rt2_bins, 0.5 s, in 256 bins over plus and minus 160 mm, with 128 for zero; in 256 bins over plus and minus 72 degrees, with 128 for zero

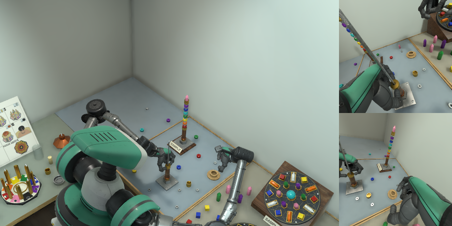R 585 -194 966, -22 22 -95, 70 71 0, 24, tips 17 20 106, 17 74 108, 6 44 74, -10 40 66, -21 40 59. L 459 4 868, 3 -32 -95, -99 -13 2, 15, tips 17 -26 106, 17 -68 108, 6 -44 74, -10 -40 66, -22 -39 59. Base. Camera -414 -885 2257, 54 55 -64, 74 -68 4

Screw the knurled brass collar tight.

0 128 128 128 128 128 128 190 128 128 128 128 128 128 128 128 128 128 128 128 128 128 128 128 128 126 128 128 149 224 128 127 127 128 132 127 128 128 128 128 128 127 128 128 128 128 128 128
